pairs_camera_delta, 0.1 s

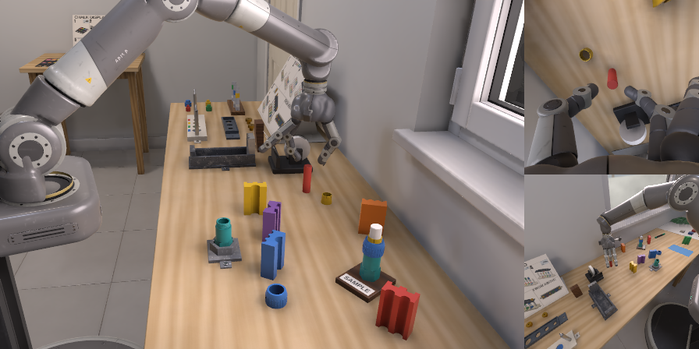R 129 -52 1203, -3 91 42, -95 -15 27, 45, tips 0 -35 176, 30 124 157, 0 33 178, -30 119 162. Base. Camera 557, 2 -91 -41

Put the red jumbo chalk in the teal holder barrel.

position x=+0 y=+4 z=+2 rotation rx=+0.0 ry=+0.0 rz=+0.0 grip=-2 thumb thumb_x=+0 thumb_y=+3 thumb_z=+0 index index_x=+0 index_y=+0 index_z=+0 middle middle_x=+0 middle_y=-2 middle_z=+0 ring ring_x=+0 ring_y=+6 ring_z=-6 | base forward=+0 left=+0 turn_left=+0.0
